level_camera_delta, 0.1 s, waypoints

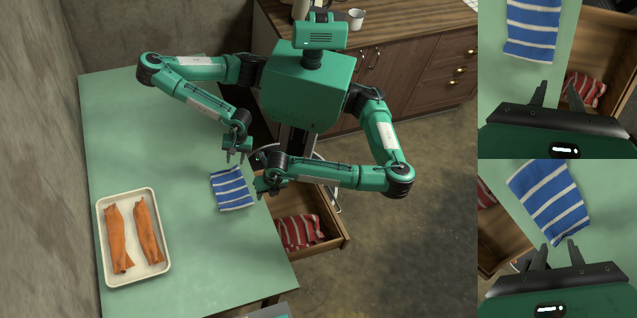R 13 1252 930, -7 99 -9, -100 -6 7, 41. L 125 1229 756, -9 99 7, 95 7 31, 42. Base. Camera 2139, 2 80 60, 100 -2 0

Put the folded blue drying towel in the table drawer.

R508510496499473503503 L461520532500500499500 B500500500
